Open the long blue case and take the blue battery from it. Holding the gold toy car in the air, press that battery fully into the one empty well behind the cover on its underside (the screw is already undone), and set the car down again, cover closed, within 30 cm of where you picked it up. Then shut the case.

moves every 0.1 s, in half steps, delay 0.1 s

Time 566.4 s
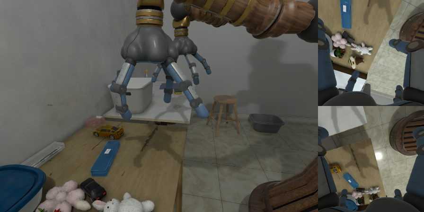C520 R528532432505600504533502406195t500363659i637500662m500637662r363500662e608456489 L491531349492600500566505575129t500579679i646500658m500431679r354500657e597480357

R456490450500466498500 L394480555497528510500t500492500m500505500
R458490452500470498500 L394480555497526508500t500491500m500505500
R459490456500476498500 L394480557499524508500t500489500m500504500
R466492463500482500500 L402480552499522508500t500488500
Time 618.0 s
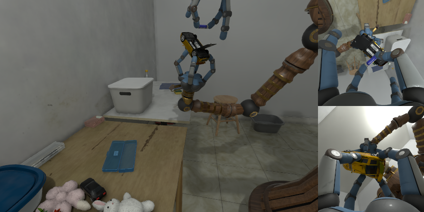C520 R547508428513408463593524473076t500448675i551491677m490543674r456506676e639589474 L550478422481590539410499457044t500531678i615500677m500467678r384500677e545459303

Rt499526491 L498494502497536520500
Rt498526491 L497494504494554531500e496514499
Rt498526491 L495500505491566539500
Rt498526491 L495508507490570543500e495522495
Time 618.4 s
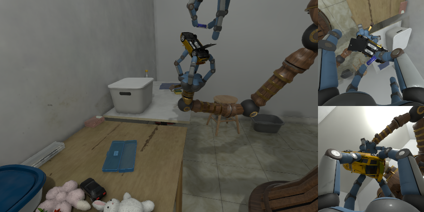C520 R547508428513408463593524473076t500448675i551491677m490543674r456506676e639589474 L548477424477587543403477495044t500531678i615500677m500467678r384500677e544462302

Rt498526491 L497516510488568543500
Rt498526491 L497520510488568545500
Rt498526491 L497522510488568547500
Rt498526491 L495522509488566547500e496528485
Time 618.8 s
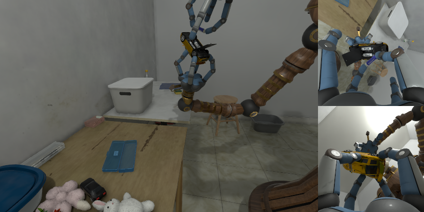C520 R547508428513408463593524473076t500448675i551491677m490543674r456506676e639589474 L547481426473583548422452540044t500531678i615500677m500467678r384500677e542467301

Rt498526491 L497520508486558543500e498518486
Rt498526491r543473473 L499518506489544535500e497518490
Rt498526491i451530471 L499516506493530523500e497518494
Rt498526491 L497516506e496518497
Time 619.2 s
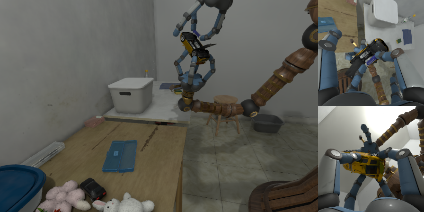C520 R547508428513408463593524473076t500448675i551491677m490543674r456506676e639589474 L546485428469579553461439569044t500531678i615500677m500467678r384500677e542470299

Rt498525491 L499514506e496516499
Rt498525491 L499512504e498510502
Rt498525491m532460476 L499508504500500500500
Rt498525491 L499506504
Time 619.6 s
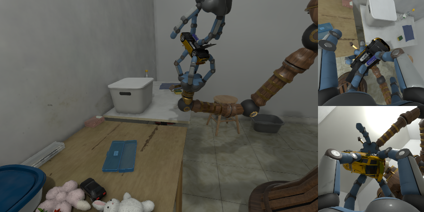C520 R547508428513408463593524473076t500448675i551491677m490543674r456506676e639589474 L545489429469579553465439571044t500531678i615500677m500467678r384500677e542472299

Rt498525491 L500506502
Rt498525491 L502504502
Rt498525491 L502502500
Rt498525491
